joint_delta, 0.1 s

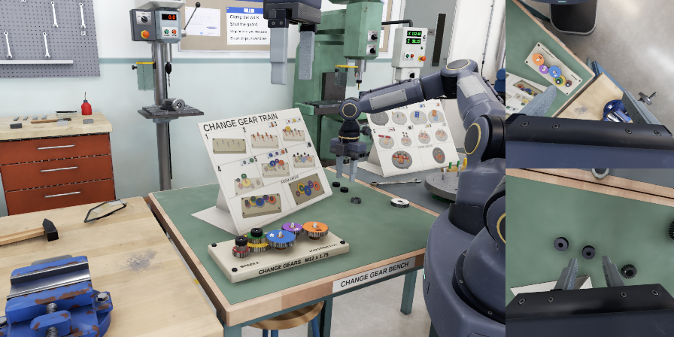R joints 72 51 63 87 -68 71 -61, 436 -484 56, 0 1 -100, -91 42 1, 41. L joints -21 9 1 78 -19 100 20, 402 192 418, 0 0 -100, 0 100 0, 110. Torso joints 577. Base. Camera 206 764 449, 40 -87 -29, -91 -42 1

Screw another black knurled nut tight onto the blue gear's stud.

R502502497501493494492500 L500500500501500499500500 B500500500
